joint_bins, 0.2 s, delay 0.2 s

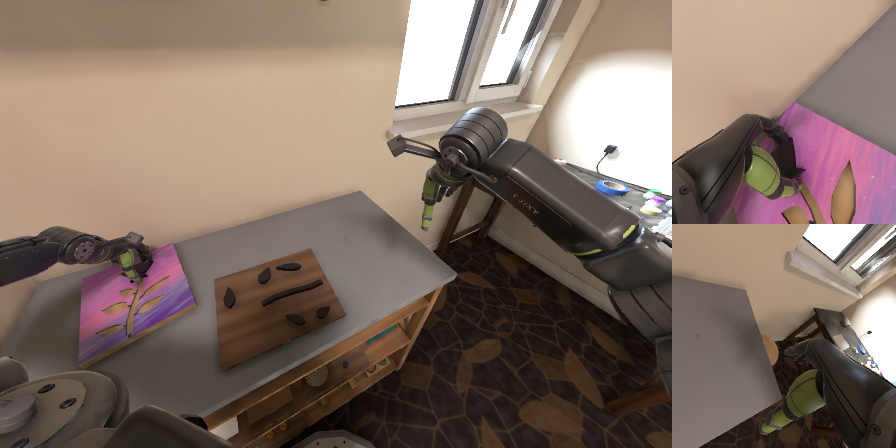R joints 88 16 -65 87 -128 97 -120, 568 -30 246, 0 0 -100, 100 0 0, 96, tips 15 -12 123, 21 106 124, 4 106 125, -13 107 122, -28 104 102. L joints 61 104 -89 84 79 -29 31, 316 708 33, -1 2 -100, -79 -61 0, 62, tips 15 -8 124, 24 -85 125, 7 -86 125, -10 -43 56, -22 -42 51. Torso joints 372. Base. Camera 102 31 551, 73 25 -64, 33 -94 0

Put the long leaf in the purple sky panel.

128 128 128 128 128 128 128 255 128 128 128 128 128 128 128 128 128 128 128 128 128 128 128 139 132 133 151 107 109 148 129 128 121 128 128 136 128 128 135 128 128 130 135 129 130 135 127 128 128 128
